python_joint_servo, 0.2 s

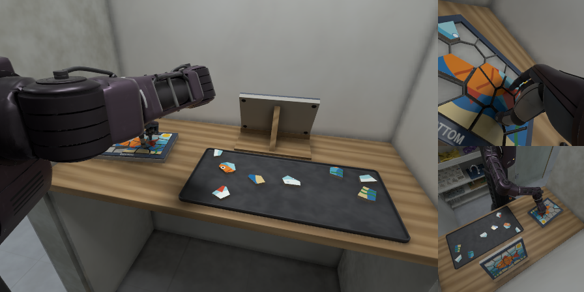R joints 83 31 -109 93 39 -62 90, 582 -98 862, 4 -2 -100, 99 -13 4, 31, tips 13 9 105, 13 68 105, 5 38 54, -9 35 48, -19 35 43. Torso joints 667. Base. Camera -230 -351 1307, 87 -1 -50, -1 -100 0
arm.servo_j([1.456, 0.542, -1.903, 1.623, 0.687, -1.088, 1.579])
arm.gripper.move(0.031)
arm.move_thumb(0.013, 0.009, 0.105)
arm.move_index(0.013, 0.068, 0.105)
arm.move_middle(0.005, 0.038, 0.054)
arm.move_ring(-0.009, 0.035, 0.048)
arm.move_little(-0.019, 0.035, 0.043)
torso.move(0.667)
base.move(0.000, 0.000, 0.000)

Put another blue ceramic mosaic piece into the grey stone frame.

arm.servo_j([1.485, 0.602, -1.897, 1.661, 0.715, -1.098, 1.549])
arm.gripper.move(0.040)
arm.move_thumb(0.013, 0.002, 0.105)
arm.move_index(0.013, 0.075, 0.105)
arm.move_middle(0.005, 0.037, 0.058)
arm.move_ring(-0.009, 0.034, 0.051)
arm.move_little(-0.018, 0.034, 0.046)
